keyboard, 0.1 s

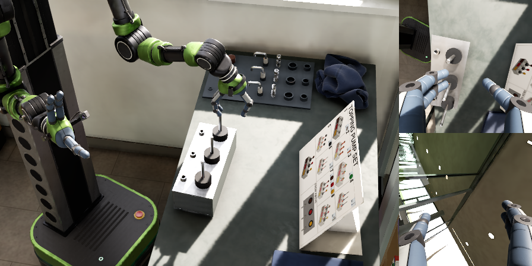R -325 922 937, 44 -69 -57, -42 -72 56, 126, tips 0 -75 146, 12 74 147, -12 74 147. L 67 1299 1372, -1 100 -1, 98 1 -19, 61, tips 0 39 145, 12 -39 147, -12 -39 147. Base. Camera 1551, -2 71 70, 100 3 0

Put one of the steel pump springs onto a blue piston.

L> d11 f1 w21 q4
